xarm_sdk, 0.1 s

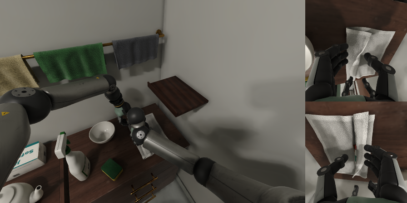R 532 -12 79, 17 -9 -98, -35 92 -15, 40, tips 0 -30 145, 23 28 147, 0 28 147, -23 28 147. L 667 62 90, 4 -25 -97, 34 -91 25, 40, tips 0 30 145, 23 -28 146, 0 -28 147, -23 -28 146. Base. Head -8 42. Camera 139 -11 706, 73 -10 -67, -14 -99 0
right.set_servo_cartesian([532.5, -11.7, 78.8, -171.5, 7.1, -158.0])
right.set_gripper_position(271)
right.move_thumb(0.0, -29.7, 145.0)
right.move_index(23.0, 28.2, 146.8)
right.move_middle(0.0, 28.3, 146.7)
right.move_ring(-23.0, 28.2, 146.5)
left.set_servo_cartesian([666.6, 62.4, 89.5, 165.7, 2.9, 19.8])
left.set_gripper_position(270)
left.move_thumb(0.0, 29.7, 144.9)
left.move_index(23.0, -27.7, 146.3)
left.move_middle(0.0, -28.0, 146.5)
left.move_ring(-23.0, -28.1, 146.4)
base.move(0.0, 0.0, 0.0)
head.move(-8.0, 41.9)

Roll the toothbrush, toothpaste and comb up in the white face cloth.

right.set_servo_cartesian([543.9, 4.9, 72.3, -170.9, 5.3, -157.5])
right.set_gripper_position(274)
right.move_thumb(0.0, -30.1, 145.0)
right.move_index(23.0, 27.7, 147.2)
right.move_middle(0.0, 28.4, 146.7)
left.set_servo_cartesian([666.7, 65.2, 89.3, 165.5, 3.2, 20.0])
left.set_gripper_position(272)
left.move_thumb(0.0, 30.3, 144.7)
left.move_index(23.0, -28.0, 146.3)
left.move_middle(0.0, -28.4, 146.6)
left.move_ring(-23.0, -27.7, 146.5)
